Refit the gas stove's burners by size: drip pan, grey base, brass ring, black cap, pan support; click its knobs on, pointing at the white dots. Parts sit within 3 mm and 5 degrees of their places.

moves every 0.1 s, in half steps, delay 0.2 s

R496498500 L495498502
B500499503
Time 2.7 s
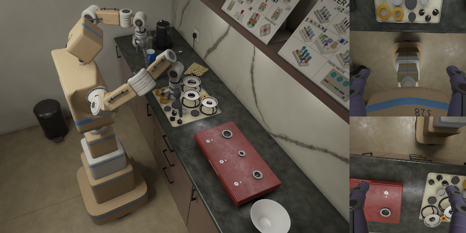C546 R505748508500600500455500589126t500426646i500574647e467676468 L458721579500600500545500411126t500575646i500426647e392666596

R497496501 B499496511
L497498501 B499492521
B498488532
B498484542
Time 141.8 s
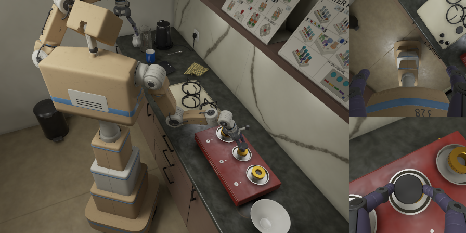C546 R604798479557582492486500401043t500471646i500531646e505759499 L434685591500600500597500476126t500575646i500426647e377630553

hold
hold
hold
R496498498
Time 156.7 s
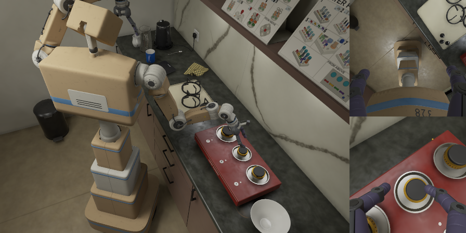C546 R603791490556582485474500403057t500462646i500536646e506758492 L434685591500600500597500476126t500575646i500426647e377630553

R463502600500480500500
R461502599502480501500
R460500601502480501500e507498503
R462500602502480501500e512496508
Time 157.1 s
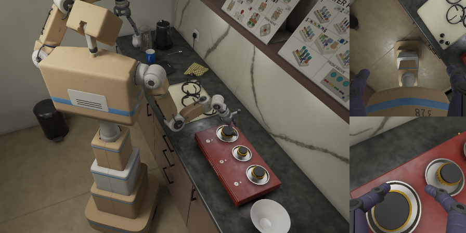C546 R595793513557582492488499401057t500463646i500536646e504759492 L434685591500600500597500476126t500575646i500426647e377630553

R462500602502480501500e511496519
R463500600502480501500
R461500603500478500500
R461500603500478500500
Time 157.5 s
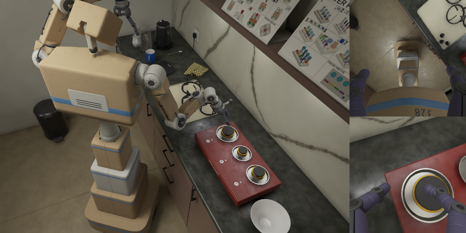C546 R587794535557582501502500400057t500463646i500536646e507758494 L434685591500600500597500476126t500575646i500426647e377630553

R463498600502480501500
R461498599502480501500
R460500601502480501500
R460502601502482501500
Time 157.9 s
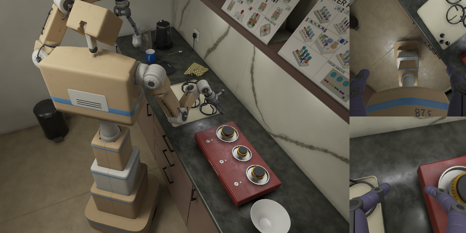C546 R579795558557582509517499402057t500463646i500536646e509757504 L434685592500600500597500476126t500575646i500426647e377630553

R461502599502484501500
R461506599503484499500
R463514595501484498500e477486565
R463524589500486500500e478482563
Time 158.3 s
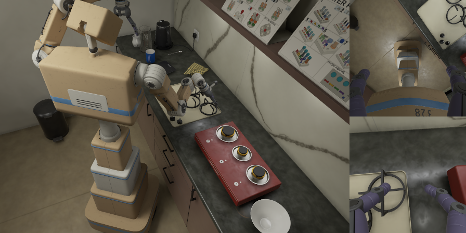C546 R572797580555582517530500405057t500463646i500536646e506755518 L434685592500600500597500476126t500575646i500426647e377630553

R473532565502490501500
R481538544502492501500
R488534521
R493522505
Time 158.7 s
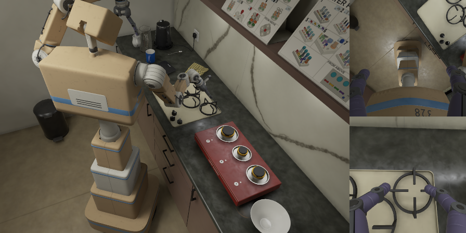C546 R565803598553582521538499408057t500463646i500536646e501752529 L434685592500600500597500476126t500575646i500426647e377630553

R496510498
hold
hold
hold
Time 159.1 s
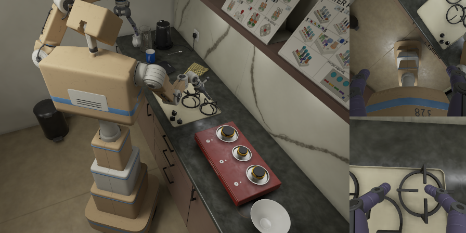C546 R564808600553582522540500408057t500463646i500536646e500751531 L434685591500600500597500476126t500575646i500426647e377630553

hold
hold
R499494497
hold
hold
R497496496
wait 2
R498506499
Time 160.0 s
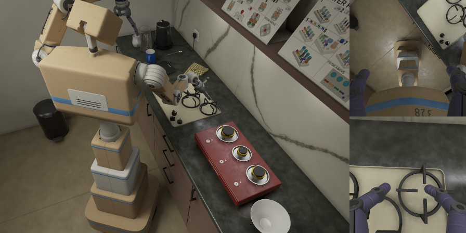C546 R565808600553582522540500408057t500463646i500536646e500751530 L434685591500600500597500476126t500575646i500426647e377630553

R498518499
R496530498
R495538497
R496532498
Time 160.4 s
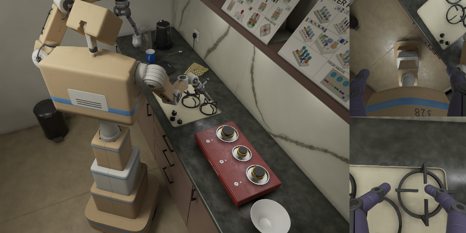C546 R565813600553582522539500408057t500463646i500536646e500751532 L434685591500600500597500476126t500575646i500426647e377630553

R496518498
R497506496
R497498496
hold
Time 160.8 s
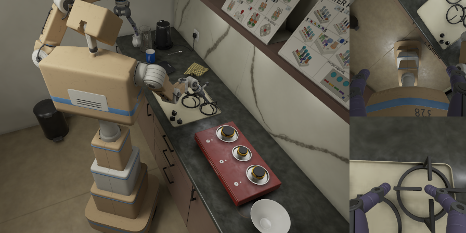C546 R564818600553582522540500408057t500463646i500536646e499750533 L434685591500600500597500476126t500575646i500426647e377630553

Rt500505500i500495500
hold
Rt500505500
Rt500505500i500495500
Rt500505500i500495500
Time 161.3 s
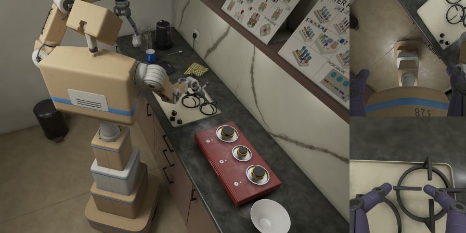C546 R564818600553582522540500408050t500466646i500533646e499750533 L434685591500600500597500476126t500575646i500426647e377630553

Rt500501500
Rt500506499i500490498
Rt500520494i500471490
Rt500533486i500456478
Rt500536484i500452474
Rt500536484i500452474
hold
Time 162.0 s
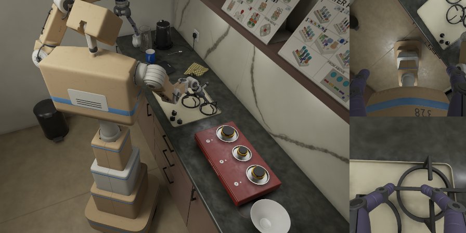C546 R564818600553582522540500408041t500471645i500529646e499750533 L434685591500600500597500476126t500575646i500426647e377630553

hold
R497492496
R497486496
R497474496
R498460499
R500444496
